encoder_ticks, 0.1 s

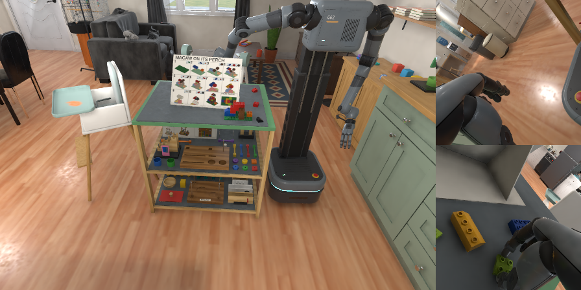R joints -19 77 -116 68 121 65 46, -183 -701 828, 0 0 -100, 52 -85 0, 11, tips 16 29 123, 25 67 125, 6 45 65, -13 42 58. L joints -28 23 -46 55 42 30 -40, 112 260 535, 20 14 -97, -85 52 -9, 96, tips 17 13 122, 29 -106 123, 6 -107 125, -18 -107 121. Torso joints 771. Base. Camera 1532 -632 1520, -81 1 -59, -1 100 2
1829,2926,727,2817,3429,2784,2574,11,16,29,123,25,67,125,6,45,65,-13,42,58,1730,2313,1528,2674,2528,2385,1588,96,17,13,122,29,-106,123,6,-107,125,-18,-107,121,771,0,0,2048

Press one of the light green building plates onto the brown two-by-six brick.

1829,2923,727,2814,3428,2782,2575,16,16,24,123,25,71,125,6,44,66,-13,42,59,1729,2313,1529,2676,2528,2385,1587,96,17,13,122,29,-106,123,6,-107,125,-18,-107,121,771,0,0,2048
